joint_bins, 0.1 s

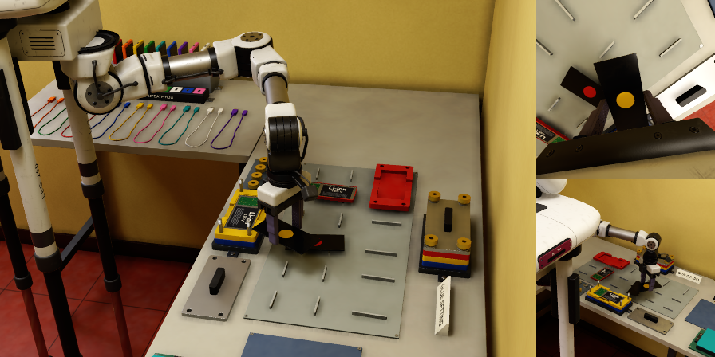R joints -27 94 93 106 86 87 -43, 679 -213 86, -1 1 -100, -58 -81 0, 61. Torso joints 631. Base. Camera 826 -1416 929, -13 85 -51, 99 12 -4

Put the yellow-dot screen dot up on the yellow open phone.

117 129 127 141 127 129 148 125 128 128 128 128
